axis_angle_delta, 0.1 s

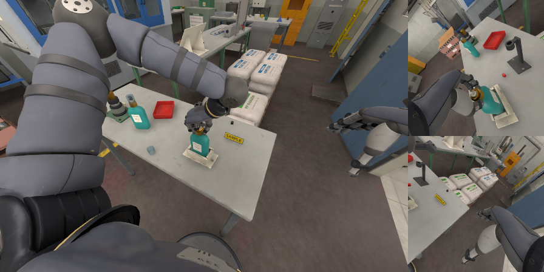R 415 -177 1157, 3 9 -100, 98 17 5, 96, tips 15 -12 123, 21 106 124, 4 106 125, -13 107 122, -28 104 102. L 446 191 1029, 0 0 -100, -6 -100 0, 23, tips 16 -29 123, 24 -67 125, 5 -66 124, -9 -40 59, -21 -40 54. Camera 122 31 1398, 61 27 -74, 40 -92 0

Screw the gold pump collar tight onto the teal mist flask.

right position: 0.0 0.0 0.0
left position: 0.0 0.1 -0.2; rotation: -0.02 0.06 -1.00 8.0; gripper: 0.8; thumb: 0.3 -3.4 -1.5; index: -0.3 2.0 -0.7; middle: 0.1 1.7 -0.7; ring: 0.0 -0.1 -0.2; little: 0.0 -0.1 -0.2
